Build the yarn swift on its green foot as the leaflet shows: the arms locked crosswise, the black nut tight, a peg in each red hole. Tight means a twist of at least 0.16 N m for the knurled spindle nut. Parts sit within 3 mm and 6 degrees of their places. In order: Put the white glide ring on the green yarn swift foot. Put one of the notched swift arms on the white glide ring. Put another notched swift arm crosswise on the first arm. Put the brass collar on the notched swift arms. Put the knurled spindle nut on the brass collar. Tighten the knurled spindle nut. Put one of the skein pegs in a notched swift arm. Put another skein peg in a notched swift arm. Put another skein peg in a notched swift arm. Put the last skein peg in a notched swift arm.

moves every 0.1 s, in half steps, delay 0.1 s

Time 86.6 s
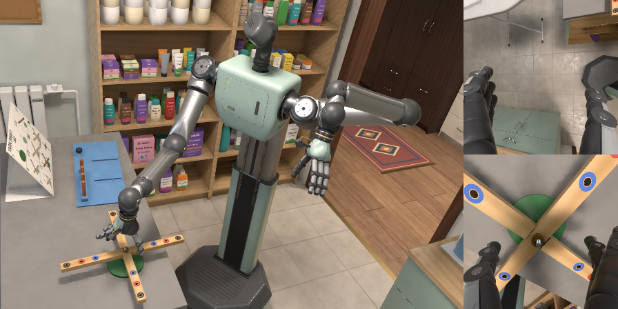C534 R442801526492600501406492534126t500427646i523600631m500573647r477598633e475742611 L589701520480591464470530591126t500576645i523426647m500426647r477426647e672650569

R500496502t500502499i500503498m500499500
R500480504t500508500m500495500
R495460508496500502500t500510499m500492500
R479446528485500506500t500510499m500490500
R460440552475498511500t500508499m500490499
R441446578468498517500t500507500m500490500
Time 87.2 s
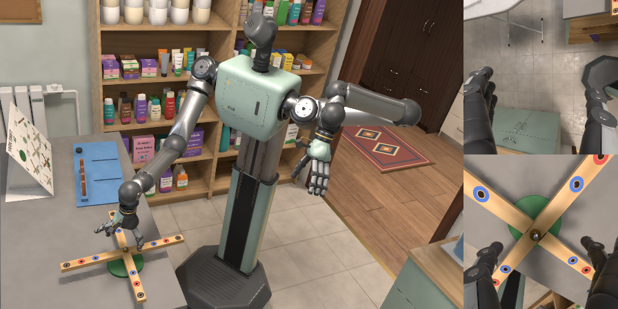C534 R439792529489599494406492534108t500437645i523602629m500563647r477598633e475749621 L589701520480591464470529591126t500576645i523426647m500426647r477426647e672650569

R425458597465498522500t500506500m500490500
R418470606471498525500t500506500m500489500
R418478606479500526500t500506500m500489500
R418482606487500525500t500507500m500489500
R420486606494500521500t500508500m500489500
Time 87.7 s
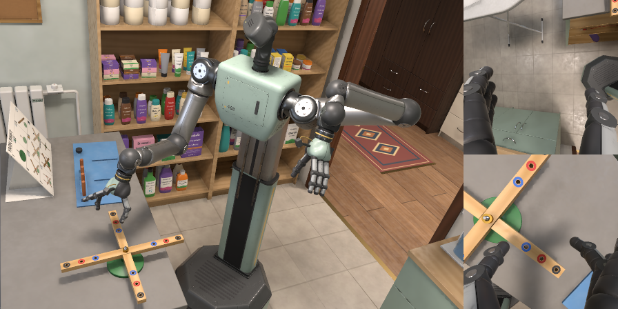C534 R421783551471591470408483536086t500445645i523603629m500549647r477598633e475760645 L589701521480591464470530591126t500576645i523426647m500426647r477426647e672650569

R422490606502502516500t500508500m500488500
R424492607509502511500t500508500m500488500
R424492611511502509500t500509500m500495500
R428494607511504509500t500509500m500495500
R432498607513504507500t500508500m500496500
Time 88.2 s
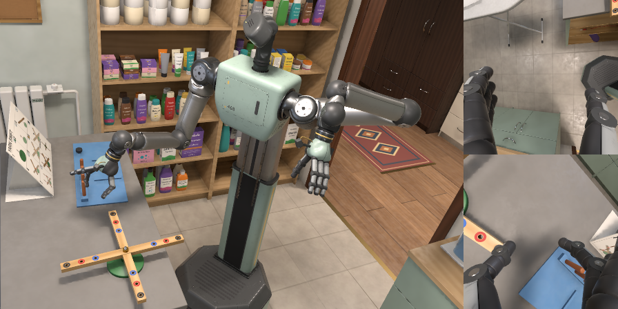C534 R400780580459587472412469536060t500455646i523603629m500533647r477598633e478763661 L589701520480591464470529591126t500576645i523426647m500426647r477426647e672650569

R432498611515504508500t500509500
R436498612515502506500m500499500
R437498618515502506500t500504499i500499501m500493499r500504497
R444502615514504503500i500501500m500499500r500505496
R443502617514504503500t500504500
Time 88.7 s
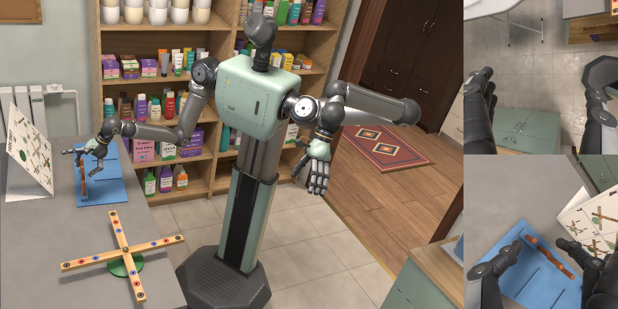C534 R382780610453587484415459533045t500465645i523602629m500529647r477599633e477764667 L589701520480591464470530591126t500576645i523426647m500426647r477426647e672650569

R445502619516502504500r500502498
R449502619516502504500t500503500
R451506621514504501500
R453510618514504498500r500502498
R453514622513502489500
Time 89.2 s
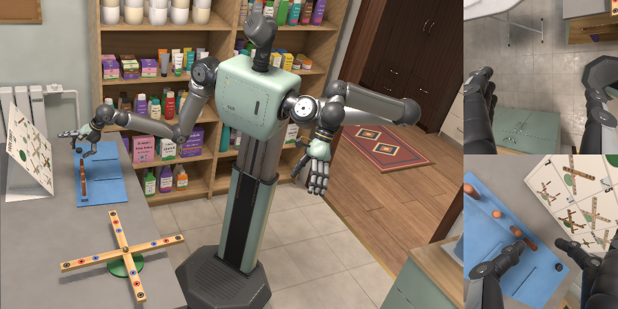C534 R366781645451587498416453529042t500469645i523602630m500528647r477601631e474763673 L589701520480591464470530591126t500576645i523426647m500426647r477426647e672650569

R455518622512502481500r500503497
R459526618509502475500
R459532620505500468500
R460544612498500462500
R463554605494500457500
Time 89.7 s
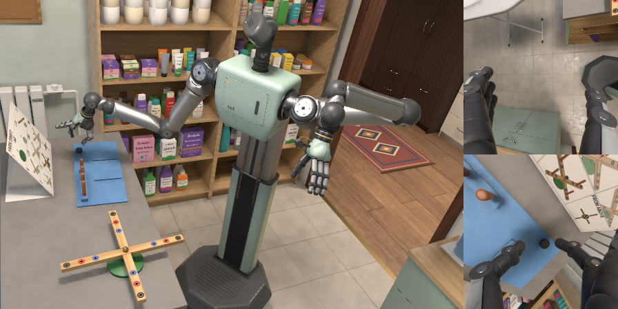C534 R355788675468595506409468526041t500469645i523602630m500528647r477601631e460757672 L589701520480591464470530591126t500576645i523426647m500426647r477426647e672650569

R471564585494498461500
R480570558493498471500
R490564535496500481500
R500548518499500492500
R503528506
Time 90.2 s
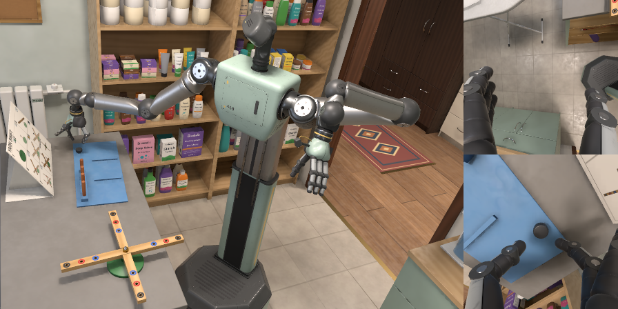C534 R348806695500600500403500526041t500469645i523602630m500528647r477600631e436738682 L589701521480591464470530591126t500576645i523426647m500426647r477426647e672650569

hold
hold
hold
hold
hold
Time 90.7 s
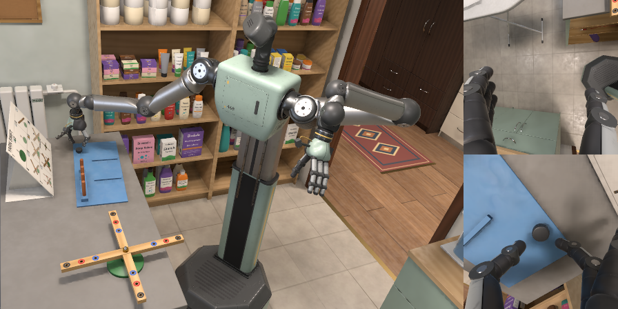C534 R348809695500600500403500526041t500469645i523602630m500528647r477600631e436738682 L589701521480591464470530591126t500576645i523426647m500426647r477426647e672650569

R502498500
R502498498
hold
hold
R502518500
R502538498
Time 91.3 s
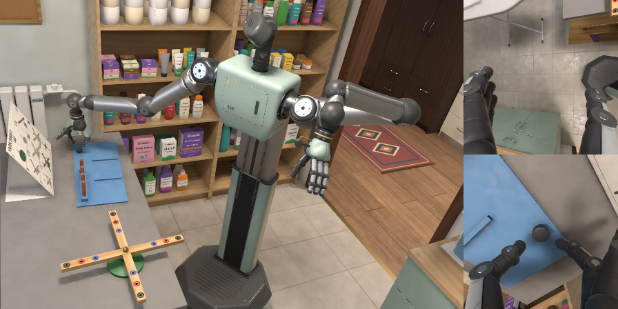C534 R348809695500600500403500526041t500469645i523602630m500528647r477600631e436738682 L589701521480591464470530591126t500576645i523426647m500426647r477426647e672650569

R502544500
R500536500
R502520500
R502504500
hold
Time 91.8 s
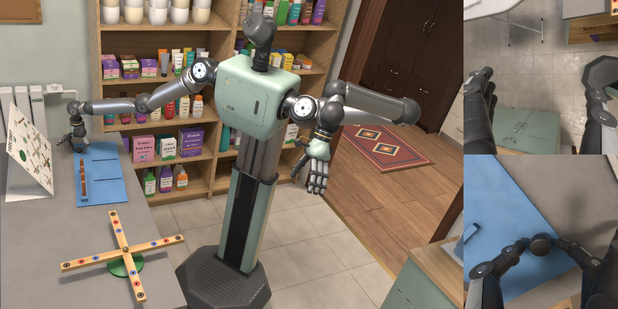C534 R348819695500600500403500526041t500469645i523602630m500528647r477600631e433735682 L589701521480591464470530591126t500576645i523426647m500426647r477426647e672650569

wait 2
Rt500502500i500501499m500498500r500502498
Rt500505500m500494500
Rt500505500
Rt500505500m500494500
Rt500505500m500494500
Rt500505500m500494500
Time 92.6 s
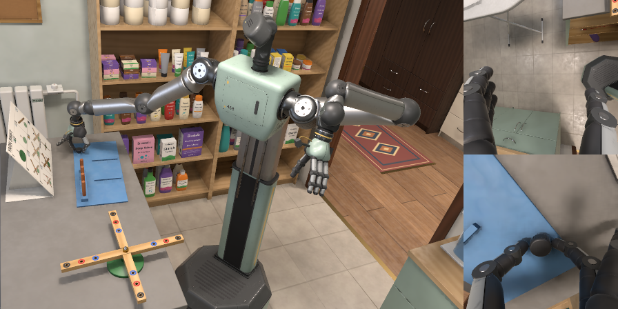C534 R348819695500600500403500526030t500474645i523601630m500522647r477600632e434735682 L589701521480591464470530591126t500576645i523426647m500426647r477426647e672650569

Rt500501500m500499500
Rt500508497i500500499m500487495r500502499
Rt500515494i500497502m500476489r500499501
Rt500521491i500494505m500468484r500495504
Rt500520492i500494505r500494505
R502492502t500520492i500496503r500494505
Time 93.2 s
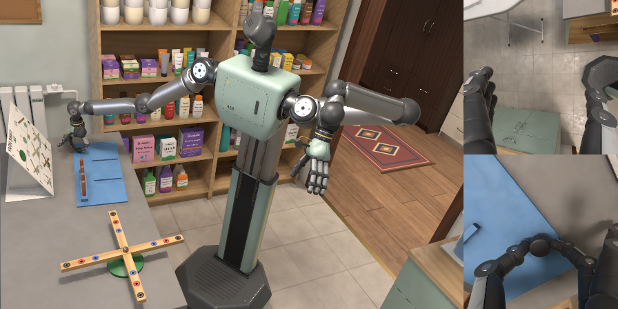C534 R348819695500600500403500526024t500477644i523595635m500519646r477599633e434735682 L589701521480591464470530591126t500576645i523426647m500426647r477426647e672650569

R502486502i500496502r500494505
R502484502i500497502r500494504
R502480502i500496502
R502476502i500494503r500497502
R502476502i500495503r500496502
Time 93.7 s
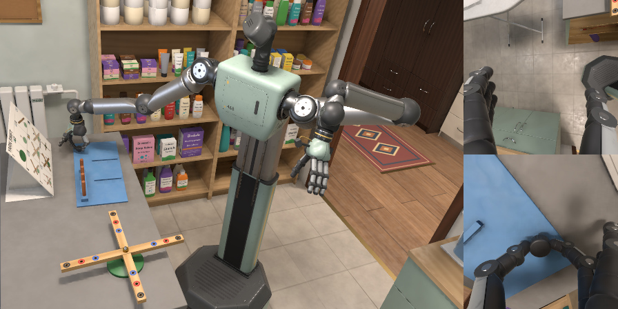C534 R348816695500600500403500526024t500477644i523589640m500519646r477589640e435736682 L589701521480591464470530591126t500576645i523426647m500426647r477426647e672650569

R504478500i500494503r500496502
R502482500
R502490500r500496502
Ri500497501r500496502
Ri500497501r500496502
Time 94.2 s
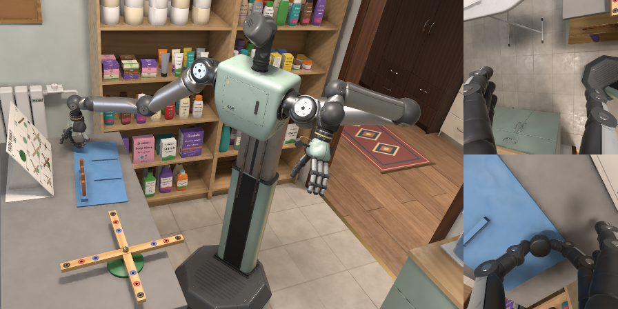C534 R348811695500600500403500526024t500477644i523580644m500519646r477583643e436738682 L589701521480591464470530591126t500576645i523426647m500426647r477426647e672650569

hold
R502494500r500497501
R504478500
R506458497502496502500
R513432489505490509500
R520410480508482517500
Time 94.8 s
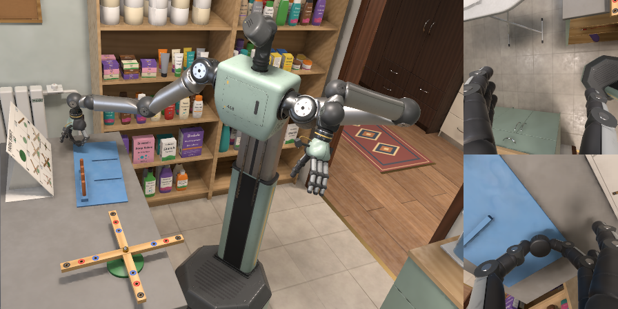C534 R348807695499600501403499525024t500477644i523578645m500519646r477579645e437739681 L589701521480591464470530591126t500576645i523426647m500426647r477426647e672650569

R533408469516472524500
R547410459523462529500
R556420446529454531500e586558485
R561432436531446531500e589548497
R566444431533440528500e591540518
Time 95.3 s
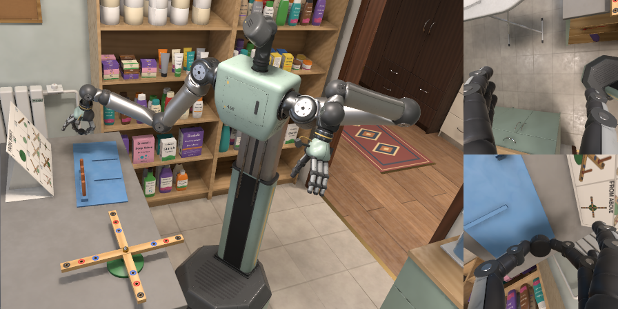C534 R357783685473595514404474493024t500477644i523578645m500519646r477579645e457755676 L589701521480591464470530591126t500576645i523426647m500426647r477426647e672650569

R569452423538436524500e586528543
R575460415540432520500e574516558
R578468410540428516500e558504560
R579476404539426508500e542502537
R579480400538426500500e536508500
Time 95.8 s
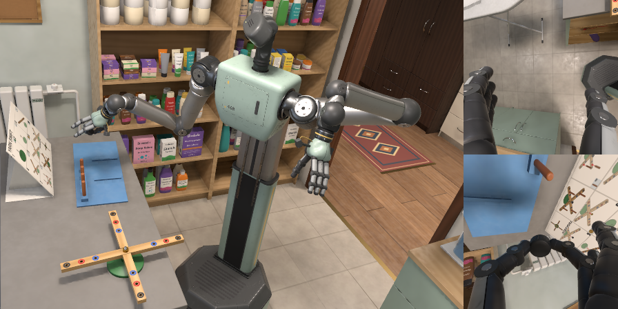C534 R378770660441578518440471426024t500477644i523578645m500519646r477579645e480761690 L589701521480591464470530591126t500576645i523426647m500426647r477426647e672650569

R577486398537426496500e536516468
R577490396537422494500e535518451
R574492393537422496500e532516449
R572494393534424498500
R570498395534424500500
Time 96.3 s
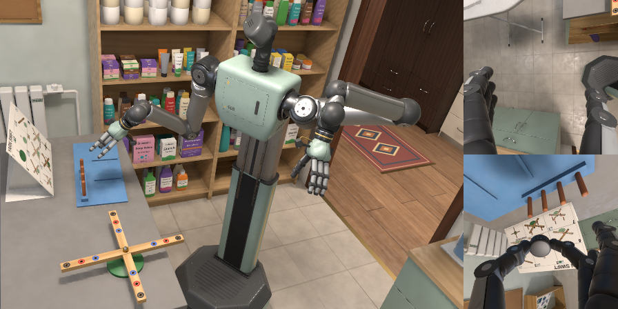C534 R397767635435576503497501400024t500477644i523578645m500519646r477579645e487764683 L589701520480591464470530591126t500576645i523426647m500426647r477426647e672650569

R566500392534424502500
R562502392534424504500
R560502390534422506500e499502450
R558502388533422510500e491500451
R556504389531426511500e478498457
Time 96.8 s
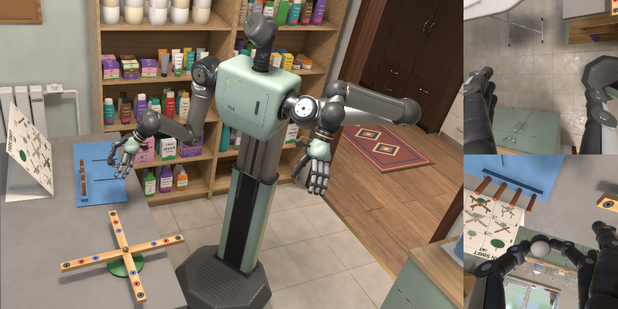C534 R416767601439576480566536434024t500477644i523578645m500519646r477579645e488766670 L589701520480591464470530591126t500576645i523426647m500426647r477426647e672650569

R554506387531426513500e459494468
R550508387533426514500e456492459
R546510386535426512500e468490440
R545512384535424510500
R542516388538426502500
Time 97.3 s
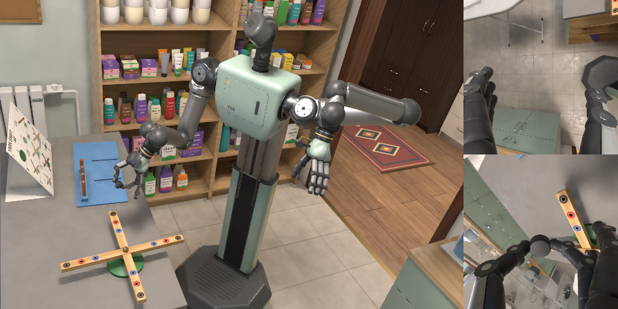C534 R431769569449579465583556505024t500477644i523578645m500519646r477579645e479763654 L589701520480591464470530591126t500576645i523426647m500426647r477426647e672650569

R540520392543430496500e542476370
R539522396545432491500e534460367
R532524405544436487500e517446377
R529526415540440482500
R522530426536446480500
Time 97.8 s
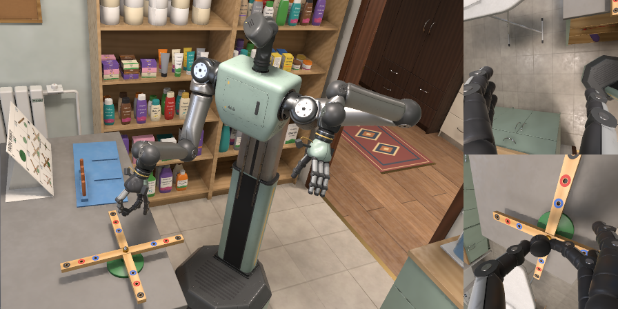C534 R441775543473593474563538567024t500477644i523578645m500519646r477579645e487755626 L590701520480591464470530591126t500576645i523426647m500426647r477426647e672650569

R521536436532454479500
R518542448528462481500
R514546459522470482500
R507544477513482487500
R501538494507492495500
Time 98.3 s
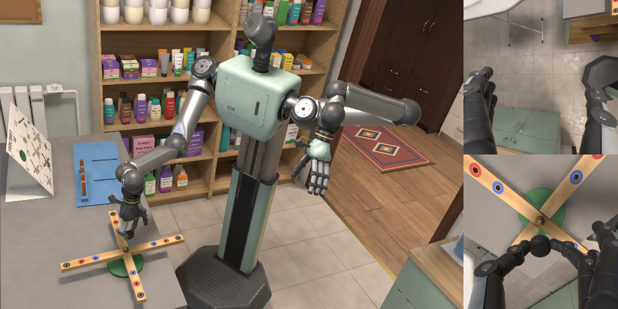C534 R446786526497600497533504594024t500477644i523578645m500519646r477579645e475736605 L589701520480591464470530591126t500576645i523426647m500426647r477426647e672650569

R500522504
hold
hold
hold
hold
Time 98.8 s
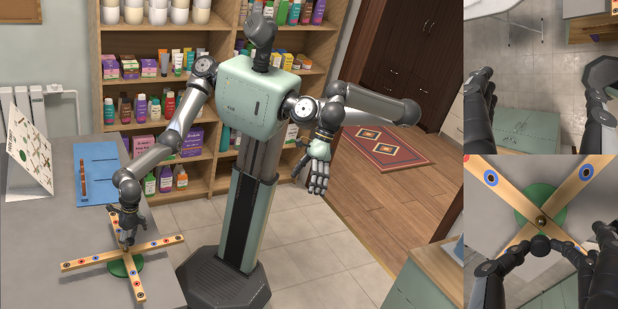C534 R447791525499600500530500595024t500477644i523578645m500519646r477579645e471733604 L589701520480591464470530591126t500576645i523426647m500426647r477426647e672650569

hold
R497498506
hold
hold
R500498504
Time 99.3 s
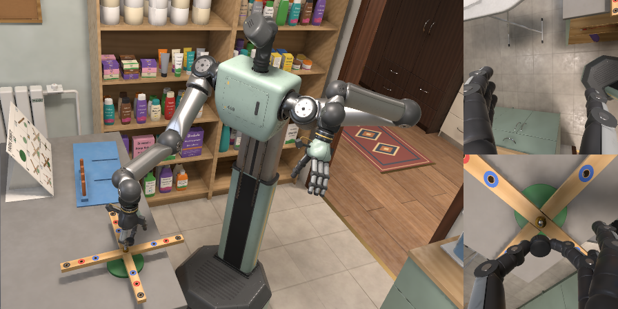C534 R446792525499600500530500595024t500477644i523578645m500519646r477579645e471733605 L589701520480591464470529591126t500576645i523426647m500426647r477426647e672650569

R500498504
hold
R493502505
R485510510
R479516512
R483520510
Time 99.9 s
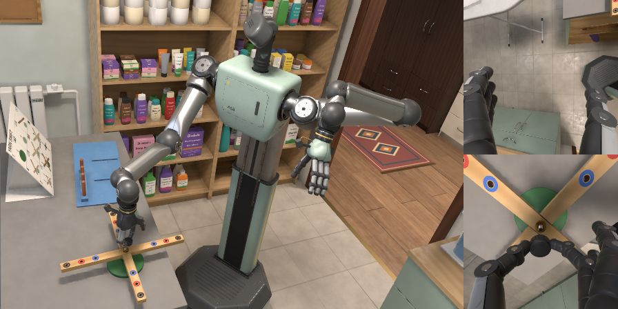C534 R444794526499600500530500595024t500477644i523578645m500519646r477579645e469733606 L589701520480591464470529591126t500576645i523426647m500426647r477426647e672650569

R487520509
R495518506
R500514504
R502512504
R500508504
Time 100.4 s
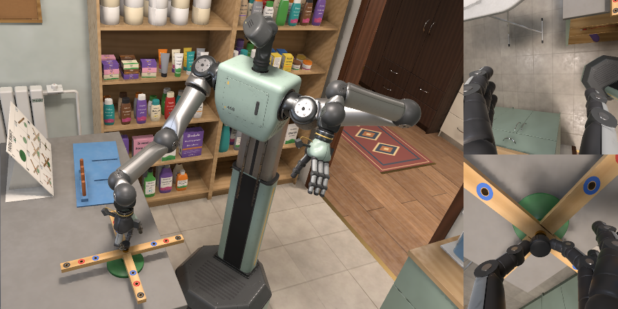C534 R442799527499600500530500595024t500477644i523578645m500519646r477579645e466733607 L589701520480591464470530591126t500576645i523426647m500426647r477426647e672650569

hold
hold
hold
R502504504500544498500
R504504504500590498500
R504502504500608500500
